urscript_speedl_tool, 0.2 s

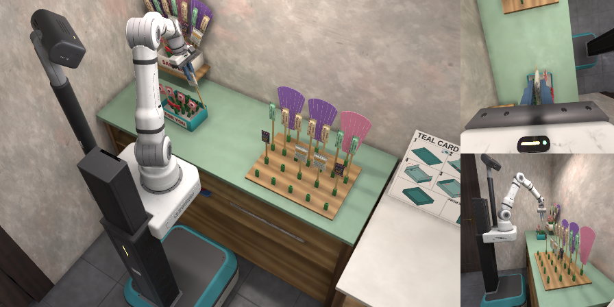R -236 1263 1445, 24 96 -16, -61 2 -79, 12. Base. Camera 1566, -4 78 63, 100 5 0

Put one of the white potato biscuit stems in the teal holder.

speedl(in_tool([-0.228, 0.000, -0.066, -0.03, 0.11, -0.01]), a=5)
rq_move(235)
set_base([0.000, 0.000, 0.00])
